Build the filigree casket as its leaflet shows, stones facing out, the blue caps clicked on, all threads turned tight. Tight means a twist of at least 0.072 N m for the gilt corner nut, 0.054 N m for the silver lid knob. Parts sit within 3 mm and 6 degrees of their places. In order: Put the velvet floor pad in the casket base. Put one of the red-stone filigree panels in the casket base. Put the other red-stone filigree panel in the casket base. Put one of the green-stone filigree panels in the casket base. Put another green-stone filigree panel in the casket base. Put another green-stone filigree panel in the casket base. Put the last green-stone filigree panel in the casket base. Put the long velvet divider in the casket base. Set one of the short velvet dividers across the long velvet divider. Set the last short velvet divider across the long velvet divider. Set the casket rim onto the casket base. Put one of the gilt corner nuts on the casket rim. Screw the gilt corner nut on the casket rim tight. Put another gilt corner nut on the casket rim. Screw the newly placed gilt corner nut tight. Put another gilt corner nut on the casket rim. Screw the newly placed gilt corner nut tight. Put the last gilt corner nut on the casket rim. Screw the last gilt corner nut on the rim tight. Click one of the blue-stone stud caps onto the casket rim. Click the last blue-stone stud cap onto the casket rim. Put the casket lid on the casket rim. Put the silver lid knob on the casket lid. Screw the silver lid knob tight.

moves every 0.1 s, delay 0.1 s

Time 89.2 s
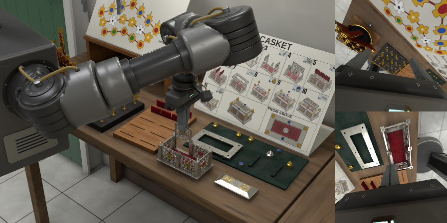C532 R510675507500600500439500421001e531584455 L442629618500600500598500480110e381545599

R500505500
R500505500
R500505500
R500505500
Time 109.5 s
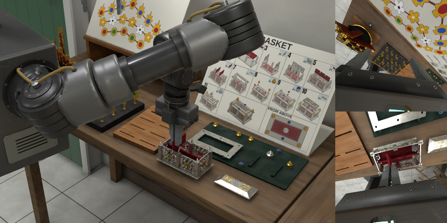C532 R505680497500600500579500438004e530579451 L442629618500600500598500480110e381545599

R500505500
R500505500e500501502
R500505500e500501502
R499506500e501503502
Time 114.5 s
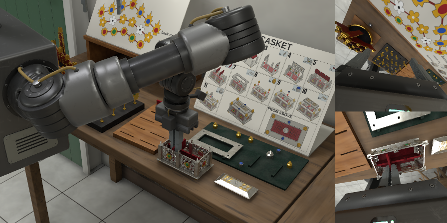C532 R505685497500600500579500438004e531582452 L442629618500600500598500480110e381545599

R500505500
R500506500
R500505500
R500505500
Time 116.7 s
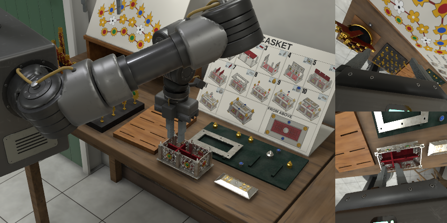C532 R504677503500600500587500450024e529577454 L442629618500600500598500480110e381545599

R497500536500475500500e490498532
R496500544500470500500
R495500553500465500500
R494499560500460500500
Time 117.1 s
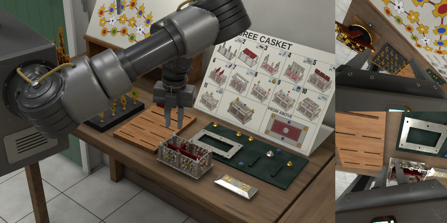C532 R502677523500600500600500495024e523577470 L442628618500600500598500480110e381545599

R494499564500457500500
R494500563501457500500e466500551
R495500559501459500500
R496500553501464500500
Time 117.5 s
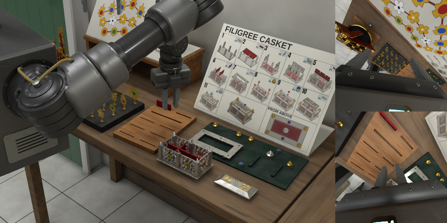C532 R500677546499600500588501548024e509577491 L442629618500600500598500480110e381545599

R496502545501470500500
R497505536501475499500
R498513527501481499500e485521522
R499520519501487499500e494529516
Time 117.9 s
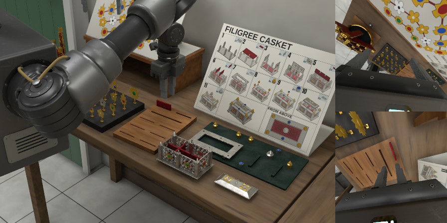C532 R499681563500600500562500578024e498582504 L442629618500600500598500480110e381545599

R500520510500493500500e498525510
R500514504500497500500
R500507501
hold
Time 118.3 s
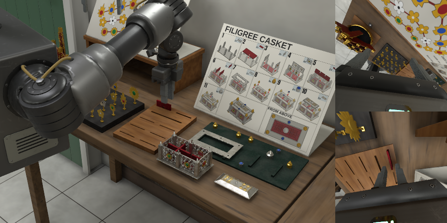C532 R499686565500600500558500581024e497590507 L443629618500600500598500480110e381545599

hold
hold
hold
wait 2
R500503500
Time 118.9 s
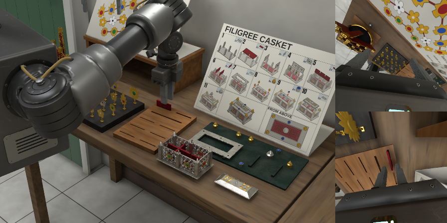C532 R499686565500600500558500581024e498590507 L442629618500600500598500480110e381545599

R501506500
R501508500500499500500e503509500
R500509500e504512500
R500509500
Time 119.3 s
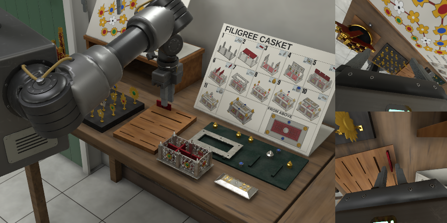C532 R499689565500600500558500582024e498593507 L442629618500600500598500480110e381545599

R500507500
R500504500
hold
hold
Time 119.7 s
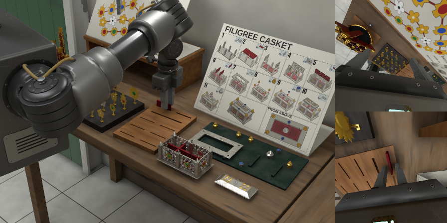C532 R499691565500600500558500582024e498595508 L442629618500600500598500480110e381545599

R500500499500500500476
hold
hold
hold
hold
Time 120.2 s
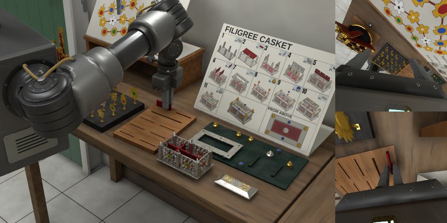C532 R499691565500600500558500582004e499595508 L442629618500600500598500480110e381545599

hold
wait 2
R500494500
R500487500500501500500
R501477496500503500500
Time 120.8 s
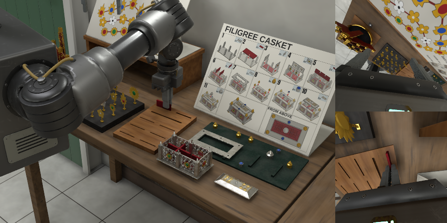C532 R499689565500600500558500581004e499593507 L442629618500600500598500480110e381545599

R502468491500505500500
R503465484500509500500
R504469477500514500500
R506479469500519501500
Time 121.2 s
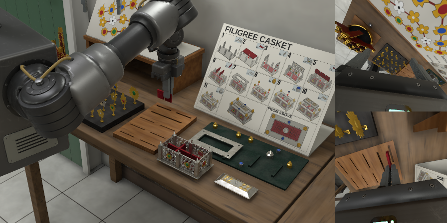C532 R500677560500600501566499575004e504583500 L442629618500600500598500480110e381545599

R507489462499523501500
R509497453499528501500
R510499446500533500500
R511500440500537500500
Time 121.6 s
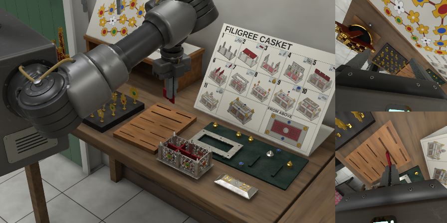C532 R503672543500600501589500545004e517581483 L442629618500600500598500480110e381545599

R512500437500539501500e528496446
R512501436499539501500e522491445
R511500438499538501500e518494446
R510500444499534501500
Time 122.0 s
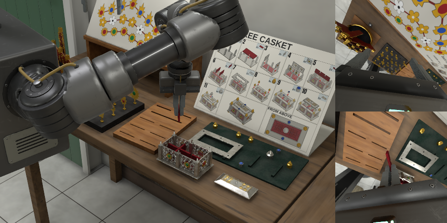C532 R509672513500600501599500484004e528580459 L442629618500600500598500480110e381545599

R509501451499530500500
R508501459499526500500
R506501466499521500500
R504502475500515500500
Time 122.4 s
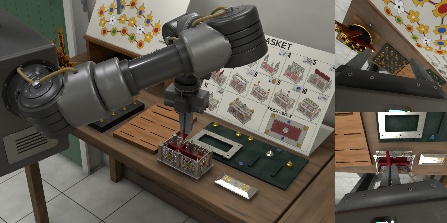C532 R512673495500600501585500447004e532581442 L443629618500600500598500480110e381545599

R503504482500511500500
R502505490499506500500
R501505496499503500500
hold
